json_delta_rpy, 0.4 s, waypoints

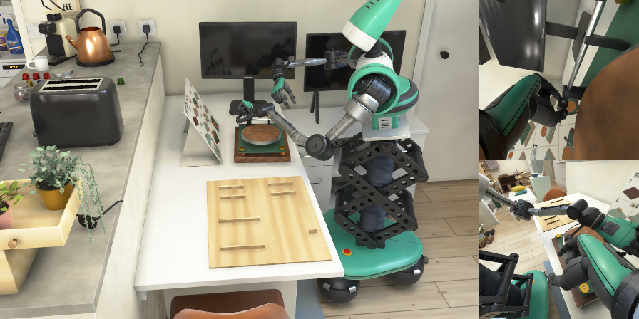R 402 -93 182, -62 30 -72, 40 92 3, 26, tips 15 18 124, 15 76 125, 6 43 74, -10 40 66, -21 39 60. L 639 -42 106, 73 -10 -68, -16 94 -30, 9, tips 15 -30 124, 16 -62 125, 6 -45 63, -10 -42 56, -22 -42 51. Base. Camera 199 1944 1034, 19 -85 -49, -98 -21 -2

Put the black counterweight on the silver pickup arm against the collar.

{"right": {"position": {"x": -0.2, "y": 0.0, "z": 0.1}, "thumb": {"thumb_x": 0.1, "thumb_y": 0.3, "thumb_z": 0.0}, "index": {"index_x": 0.0, "index_y": 0.2, "index_z": 0.0}, "middle": {"middle_x": -0.2, "middle_y": 0.4, "middle_z": -0.7}, "ring": {"ring_x": 0.0, "ring_y": 0.1, "ring_z": -0.1}, "little": {"little_x": -0.5, "little_y": -0.2, "little_z": -0.5}}, "left": {"position": {"x": -13.0, "y": -1.9, "z": -0.2}, "grip": 0.00, "thumb": {"thumb_x": 1.8, "thumb_y": -18.1, "thumb_z": -6.0}, "index": {"index_x": 2.6, "index_y": 16.6, "index_z": -6.5}, "middle": {"middle_x": 0.0, "middle_y": 0.0, "middle_z": -0.1}, "ring": {"ring_x": -0.5, "ring_y": 0.5, "ring_z": 0.6}, "little": {"little_x": 0.5, "little_y": 0.4, "little_z": 0.2}}, "base": {"forward": 0.1, "left": -0.2, "turn_left": 0.0}}
